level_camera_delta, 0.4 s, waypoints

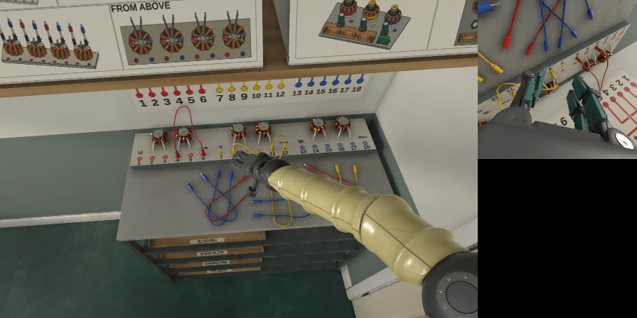R -7 809 507, -39 70 60, -73 -63 27, 50. Base. Camera 965, -2 84 54, 100 3 0

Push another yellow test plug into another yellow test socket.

R542495508488470459500 B500500500
